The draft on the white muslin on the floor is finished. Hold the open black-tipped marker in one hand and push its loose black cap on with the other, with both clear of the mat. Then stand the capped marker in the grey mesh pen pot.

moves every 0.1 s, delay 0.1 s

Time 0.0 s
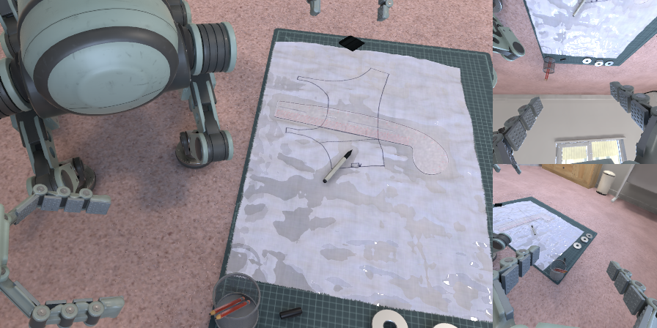C551 R466612310586546523528496404116e369583369 L548619431498564423599514510116e472575513

hold
R500502500 L500502500
R500508500e500508500 L500508500e500508500
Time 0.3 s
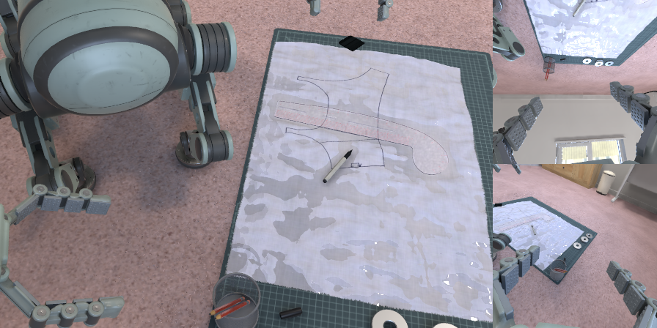C551 R466612310586546523528496404116e369583369 L548619431498564423599514510116e472575513

R500512500e500513500 L500512500e500513500
R500510500e500512500 L500510500e500511500
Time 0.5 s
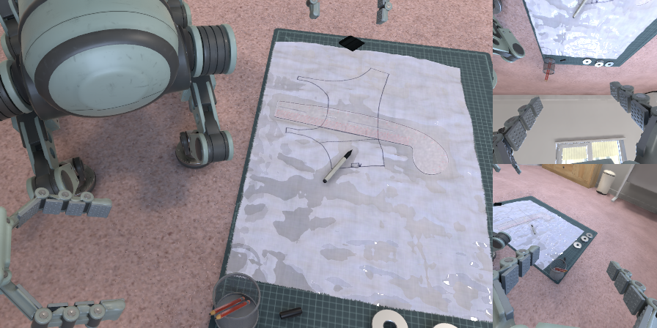C551 R466615310586546523528496404116e369584369 L548622431498564423599514510116e472576513

hold
hold
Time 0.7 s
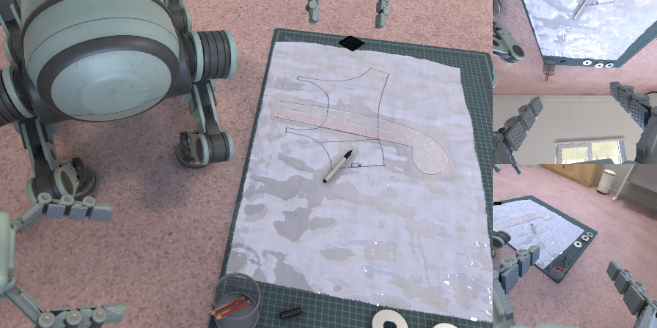C551 R466616310586546523528496404116e369587369 L548623431498564423599514510116e472579513

R501500501501501500460 L499502497500502498460
R502502502502502501460 L498505493500505496460
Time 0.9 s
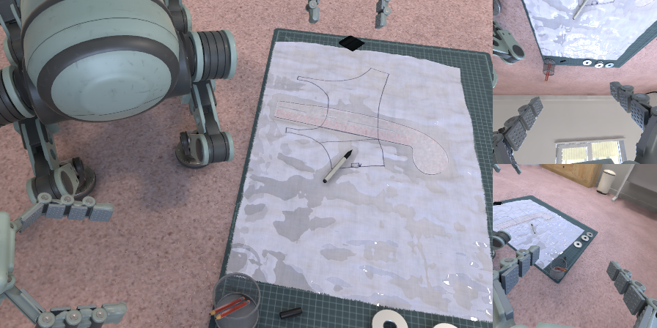C551 R466616310586546523528496404116e369587369 L548623431498564423599514509115e472579513

R504503504503503501460 L497508488501508493460
R505504505504504501500 L495511484501511490460
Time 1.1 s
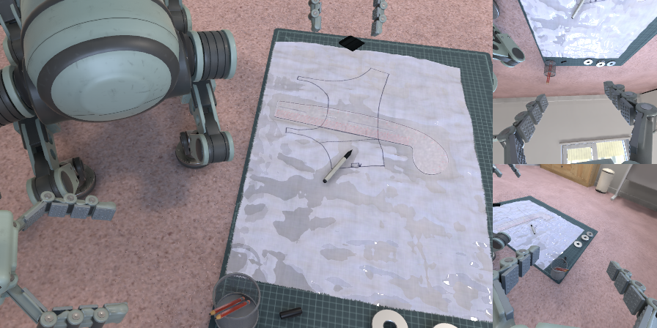C551 R466616311586546522526498404116e369587369 L548625429497565424599510504094e472580512

R506505505504504502460 L494513482501513488469
R506505505504504502460 L494514481501514487500
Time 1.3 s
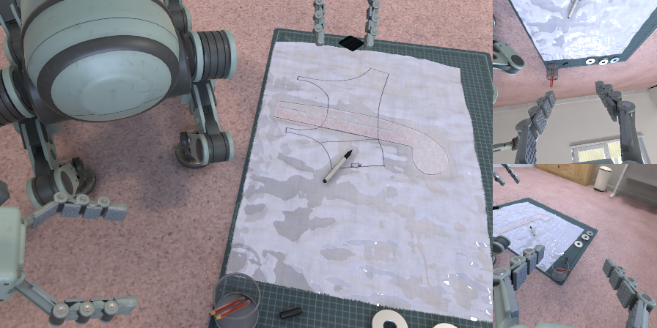C551 R468617312586546521523502403098e369588371 L546627425496565425600501495076e474581511

R506504505505505502460 L494514481502514487500
R506505505505505502460 L494514481502514488500
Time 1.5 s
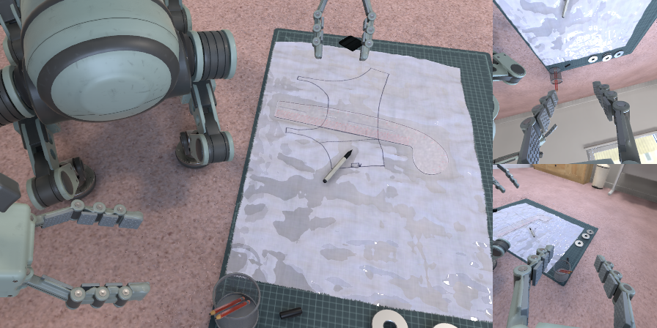C551 R469618313586547520520505402070e370589372 L545631420494567426598491484062e475582510

R505505505505505502472 L494514481501513488500
R505504505505505501500 L494514482501513487500
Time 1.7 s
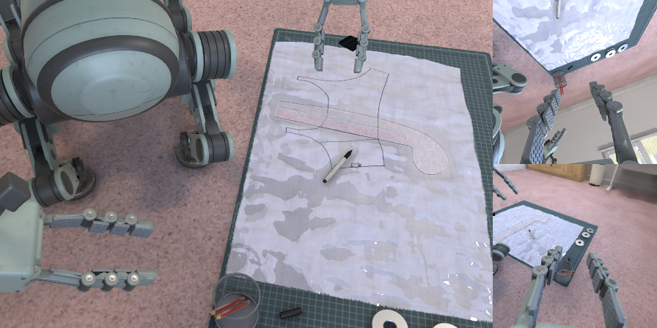C551 R470619314586548518516509402040e370590373 L544634416492568427595482473056e478584509

R506504505504505501500 L494513481501514487500
R506505506504505502500 L494513481501514488500
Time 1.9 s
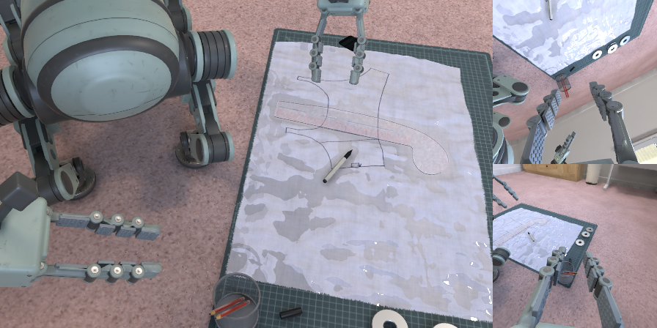C551 R471620315586548517512513402034e370591374 L542637412492570429589473463056e479585507

R506504506505505502500 L494513481501513488500
R506504505505505502500 L495513481502513488500
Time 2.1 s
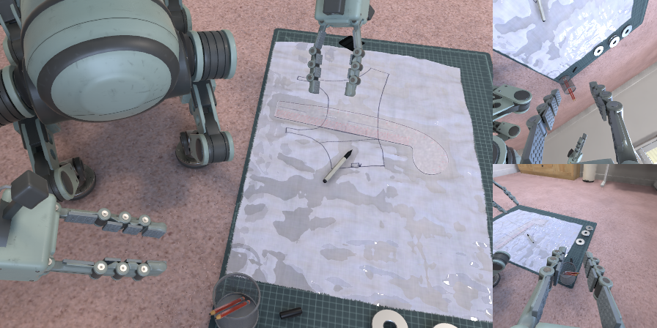C551 R473621317586549515508516402034e370591376 L541640408491571430582465454056e482586506

R506505505505505502500 L495514481502514488500
R506505506505504502500 L494514481501514488500
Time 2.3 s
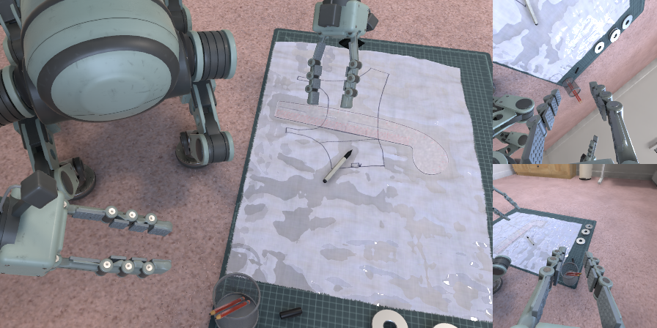C551 R474622318586549513504520402034e370592377 L540643403491573432573459445056e485587504

R506505505505504502500 L494513482501513487500
R506504505504505501500 L494513481501513487500
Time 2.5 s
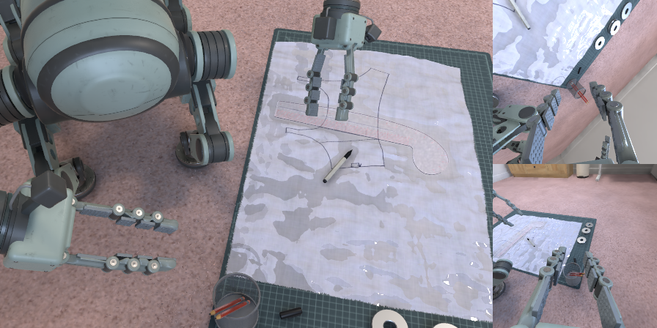C551 R476623319586550513500524403034e370593378 L538646399490574434562452438056e487589502

R505505505504505502500 L494514481501514488500
R506505506505505502500 L494514482501514488500
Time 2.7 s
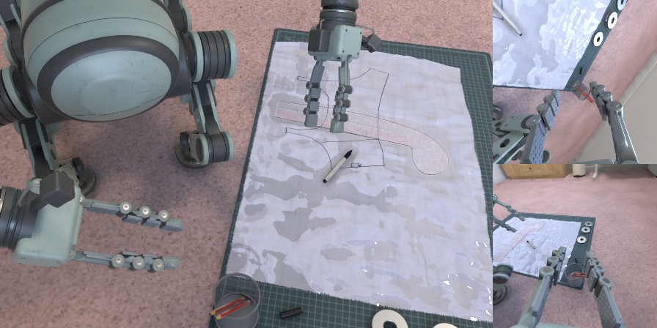C551 R477624320585551511496527404034e371593379 L537649394491576436550447431056e489590500

R506504505505505502500 L494513481501514488500
R506504505505505502500 L495513481501513488500
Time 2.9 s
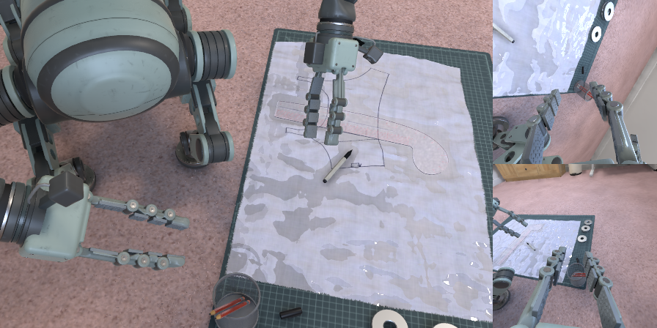C551 R478626322585552510492531405034e371594380 L536652390491577437537444426056e492591498

R506504505504505501500 L495513481501513488500
R506505506504505501500 L494513481502514488500
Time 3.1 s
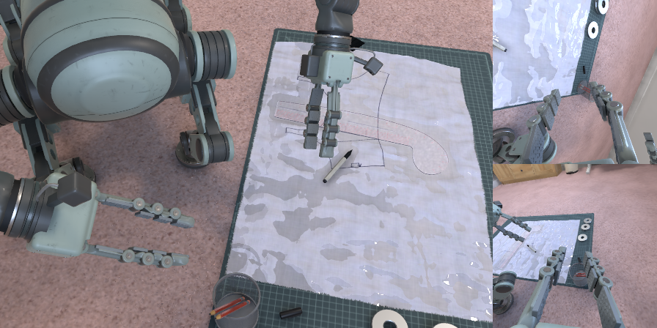C551 R480626323585553508488535407034e371594381 L535655386492579439524442422056e495592495

R505505506505504502500 L495513481501514487500
R505505505505504502500 L495514481501513487500
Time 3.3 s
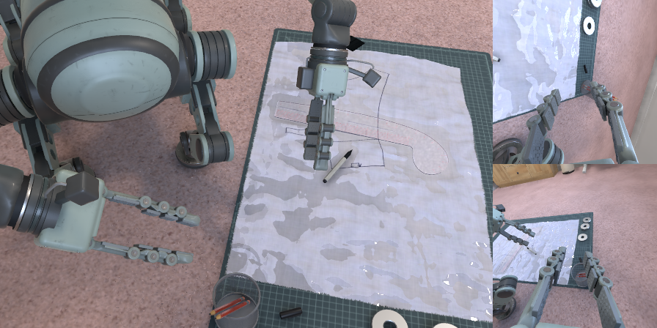C551 R481627324584553507484537409034e372595383 L534658382493580441509441420056e497593492

R506505505505505502500 L494514482501513488500
R506504506505505502500 L494513481501514488500
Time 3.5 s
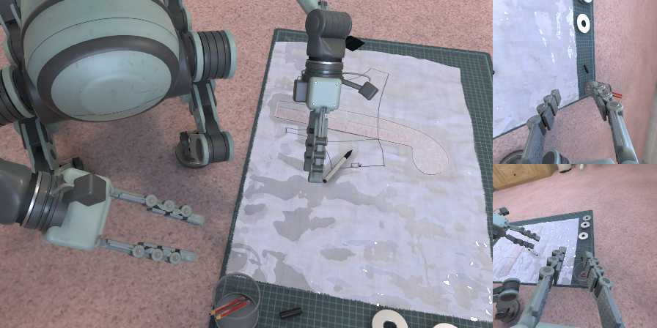C551 R482629325584554506480541411034e373596383 L532662377495581442495441419056e499594489

R506504505505505502500 L494513481501514488500
R506504505504505502500 L495513481501514488500
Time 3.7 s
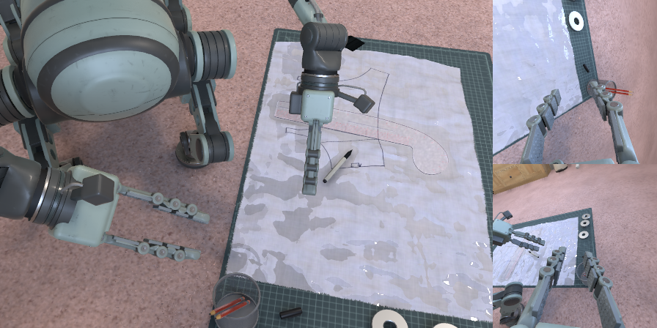C551 R483630326583556505476544413034e373596384 L531665373497582443480443420056e501595486

R506504505504505502500 L495513482501513487500
R506505505505505502500 L494513481501513487500
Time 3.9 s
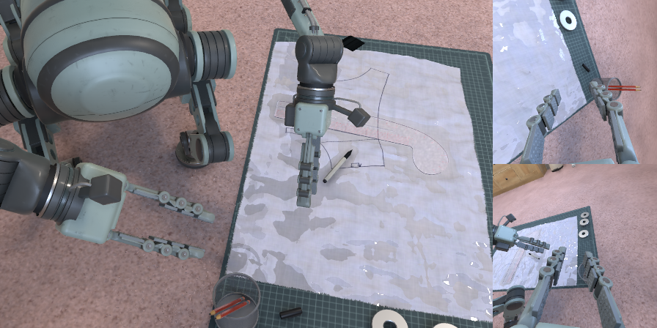C551 R485630327582557504472546416034e374597386 L530668369499583444466447422056e503596482

R506505506505504501500 L494513481502514488500
R506505506505504501500 L495514481502514488500
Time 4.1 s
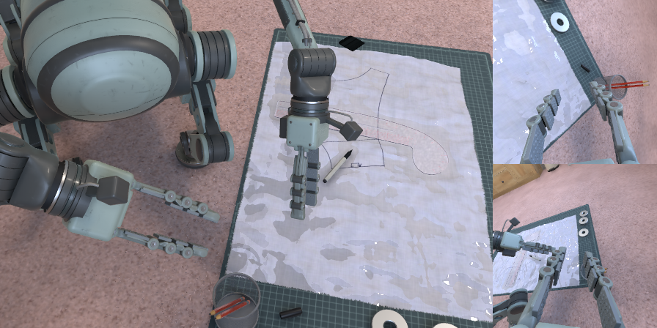C551 R486632329582558503468549419034e375597386 L528671364501583445453452426056e504597478

R505505505505505502500e507504508 L495514481501513488500
R505504505504505502500 L494513481501513488500
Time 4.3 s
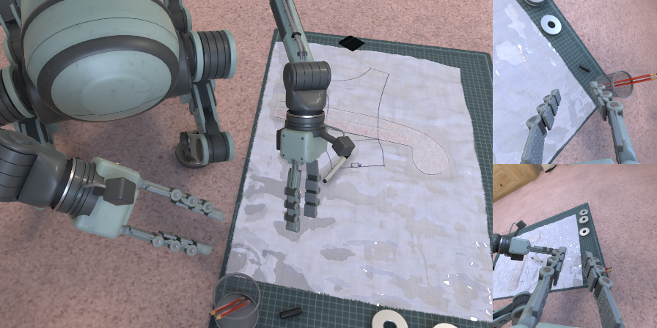C551 R487633330581558502465552422034e377598388 L527674360503584446441458431056e506598474

R506504505504505502500 L494513481501514488500
R506505505505505502500 L494513481501514488500
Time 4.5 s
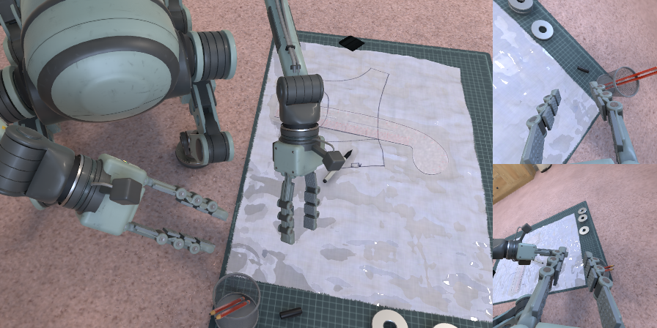C551 R489633331580560501461554425034e378599389 L526677356505584446431464438056e506599469

R506505506505505502500 L494513481501513487500
R506504506505505502500e501500500 L494513481501513487500
